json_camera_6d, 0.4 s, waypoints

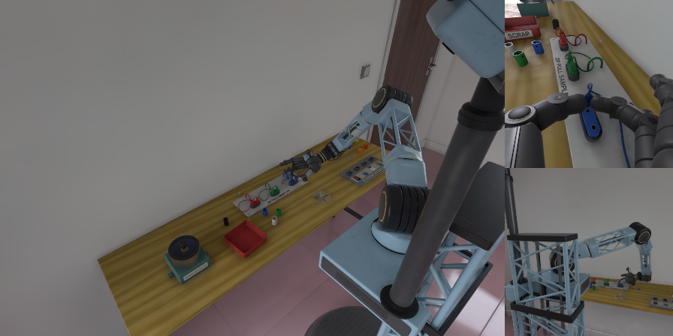R 215 46 1601, -84 54 3, -32 -54 78, 4, tips 0 -15 158, 30 94 176, 0 12 161, -30 94 177. Base. Camera 1051, -5 -81 -59
{"arm": {"position": [0.215, 0.046, 1.601], "rotation": [-0.440, -0.646, -0.624, -0.317, -0.538, 0.781], "gripper": 0.004, "thumb": [0.000, -0.015, 0.158], "index": [0.030, 0.094, 0.176], "middle": [0.000, 0.012, 0.161], "ring": [-0.030, 0.094, 0.177]}, "base": [0.000, 0.000, 0.000]}

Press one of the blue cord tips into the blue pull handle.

{"arm": {"position": [0.217, 0.053, 1.607], "rotation": [-0.440, -0.647, -0.623, -0.317, -0.537, 0.782], "gripper": 0.000, "thumb": [0.000, -0.008, 0.154], "index": [0.030, 0.094, 0.177], "middle": [0.000, 0.001, 0.156], "ring": [-0.030, 0.094, 0.177]}, "base": [0.000, 0.000, 0.000]}
